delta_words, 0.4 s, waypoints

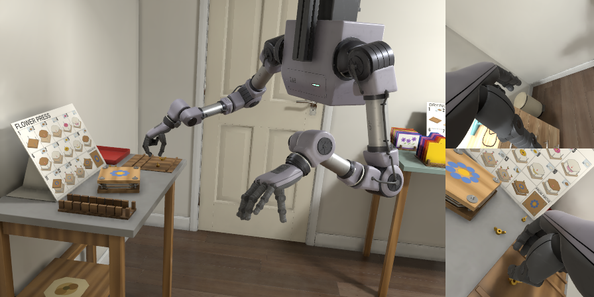R -260 528 1700, 0 100 0, -99 0 -10, 25, tips 15 26 124, 22 67 125, 5 66 125, -11 40 66, -27 38 59. L 125 427 916, -13 96 -26, 91 22 36, 96, tips 15 12 123, 26 -105 124, 5 -106 125, -16 -106 122, -40 -102 103. Base. Camera 606, 2 28 96, 100 -6 0

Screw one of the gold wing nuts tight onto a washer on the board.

R right 3 down 22 away 42 ccw 14 open 1t500500500i500500500m500501500r500501500l500500501 L near 1 tipaway 0 B500500500
